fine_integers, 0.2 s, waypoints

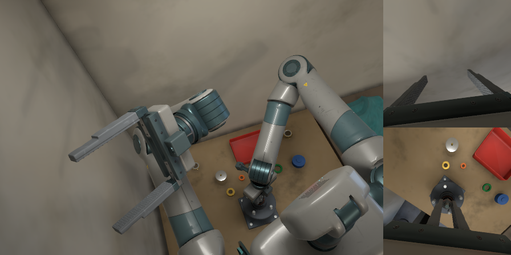R 327 -39 159, 0 0 -100, 27 -96 0, 27. L 238 323 946, -36 88 30, -60 3 -80, 128. Camera -9 213 1379, 53 -12 -84, -45 -88 -16
32677,-3866,15852,-31114,-4321,16,2719,23790,32255,94583,-13016,1185,8294,12800

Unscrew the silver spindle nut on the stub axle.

32679,-3792,15858,-28550,-13105,24,0,23795,32301,94620,-13017,1182,8297,12800
